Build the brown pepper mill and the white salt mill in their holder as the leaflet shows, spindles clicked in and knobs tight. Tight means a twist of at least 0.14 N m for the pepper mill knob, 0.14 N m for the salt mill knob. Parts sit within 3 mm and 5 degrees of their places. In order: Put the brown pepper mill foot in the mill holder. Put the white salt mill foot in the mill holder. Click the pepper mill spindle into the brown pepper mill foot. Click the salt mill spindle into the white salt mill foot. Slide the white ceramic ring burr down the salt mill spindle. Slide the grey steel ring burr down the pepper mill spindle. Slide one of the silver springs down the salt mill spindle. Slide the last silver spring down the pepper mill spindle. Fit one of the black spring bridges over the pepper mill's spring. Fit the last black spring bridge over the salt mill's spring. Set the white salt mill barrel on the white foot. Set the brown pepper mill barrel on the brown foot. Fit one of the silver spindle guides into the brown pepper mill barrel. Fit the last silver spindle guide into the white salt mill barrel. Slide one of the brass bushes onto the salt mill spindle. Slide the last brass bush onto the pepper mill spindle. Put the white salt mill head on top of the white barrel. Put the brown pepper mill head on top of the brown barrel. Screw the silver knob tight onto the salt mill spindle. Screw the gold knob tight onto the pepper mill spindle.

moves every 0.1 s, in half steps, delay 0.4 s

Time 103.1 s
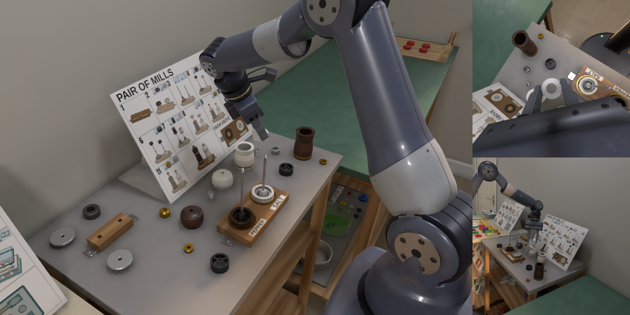C535 R516622452544589512525501403038e539526389

R501500499500502500500
R501500499
hold
R503498497
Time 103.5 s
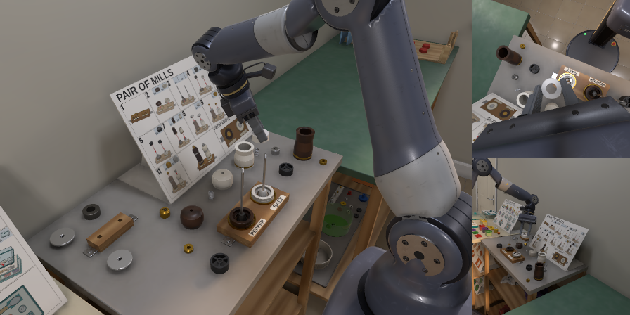C535 R515616442545589506513500401038e541524385

R505502483
R509506467
R514518456
R515534454
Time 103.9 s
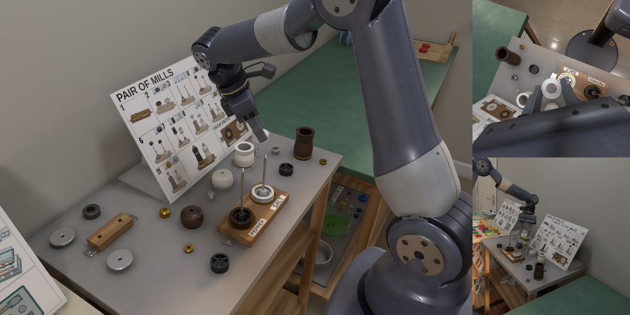C535 R515616442545589506512500401038e541524385

R510556469
R505572489
R501580499
R501580501
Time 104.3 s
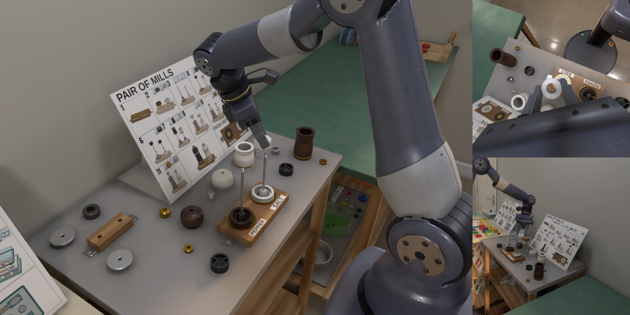C535 R518619435545589506512500401038e542522381

R500574500
R501562499
R501546499
R503528500
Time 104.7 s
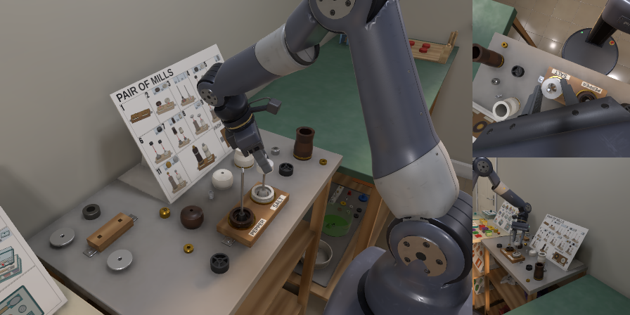C535 R518635432546589506512500401038e536527387

R503516500
R501510499
hold
hold
